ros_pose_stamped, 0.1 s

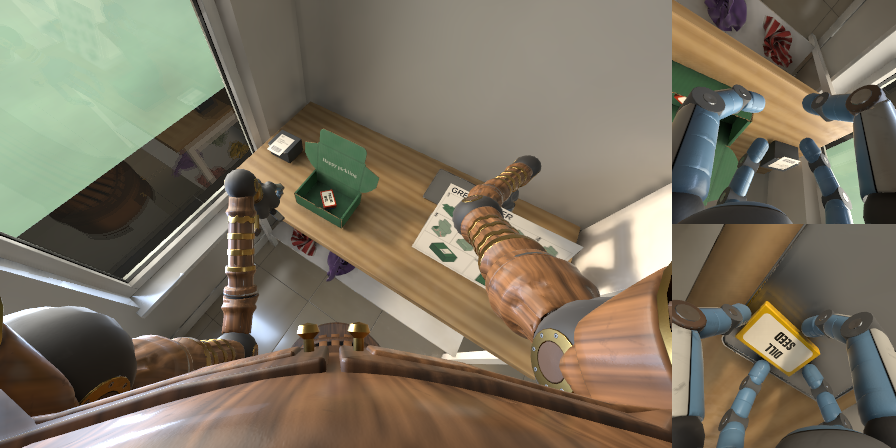R 661 -644 874, 0 0 -100, 77 -64 0, 92, tips 0 -63 180, 41 0 179, 0 48 179, -40 0 180. L 606 236 1028, 36 1 -93, -68 69 -25, 66, tips 0 42 178, 43 0 179, 0 -43 179, -42 0 178. Base. Head -1 62. Camera 100 -2 1836, 47 -1 -88, -2 -100 0
right_pose: {position: {x: 0.6606, y: -0.6439, z: 0.8740}, orientation: {x: 0.905, y: 0.425, z: -0.002, w: 0.000}}
right_gripper: {position: 0.0920}
right_thumb: {thumb_x: 0.0000, thumb_y: -0.0632, thumb_z: 0.1797}
right_index: {index_x: 0.0412, index_y: -0.0002, index_z: 0.1793}
right_middle: {middle_x: -0.0005, middle_y: 0.0484, middle_z: 0.1790}
right_ring: {ring_x: -0.0402, ring_y: 0.0003, ring_z: 0.1803}
left_pose: {position: {x: 0.6059, y: 0.2363, z: 1.0285}, orientation: {x: -0.386, y: 0.904, z: -0.067, w: 0.168}}
left_gripper: {position: 0.0657}
left_thumb: {thumb_x: 0.0000, thumb_y: 0.0423, thumb_z: 0.1784}
left_index: {index_x: 0.0429, index_y: -0.0001, index_z: 0.1788}
left_middle: {middle_x: -0.0001, middle_y: -0.0430, middle_z: 0.1790}
left_ring: {ring_x: -0.0423, ring_y: -0.0001, ring_z: 0.1783}
base: {forward: 0.0000, left: 0.0000, turn_left: 0.000}
head: {pan: -0.016, tilt: 1.081}

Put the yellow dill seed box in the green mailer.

right_pose: {position: {x: 0.6677, y: -0.6468, z: 0.8718}, orientation: {x: 0.906, y: 0.424, z: 0.001, w: 0.002}}
right_gripper: {position: 0.0780}
right_thumb: {thumb_x: 0.0000, thumb_y: -0.0587, thumb_z: 0.1822}
right_index: {index_x: 0.0411, index_y: -0.0002, index_z: 0.1794}
right_middle: {middle_x: -0.0005, middle_y: 0.0483, middle_z: 0.1791}
right_ring: {ring_x: -0.0416, ring_y: 0.0007, ring_z: 0.1799}
left_pose: {position: {x: 0.6061, y: 0.2362, z: 1.0283}, orientation: {x: -0.386, y: 0.904, z: -0.068, w: 0.168}}
left_gripper: {position: 0.0660}
left_thumb: {thumb_x: 0.0000, thumb_y: 0.0418, thumb_z: 0.1786}
left_index: {index_x: 0.0432, index_y: -0.0005, index_z: 0.1787}
left_middle: {middle_x: -0.0003, middle_y: -0.0428, middle_z: 0.1794}
left_ring: {ring_x: -0.0424, ring_y: -0.0001, ring_z: 0.1783}
base: {forward: 0.0000, left: -0.0001, turn_left: 0.000}
head: {pan: -0.014, tilt: 1.081}
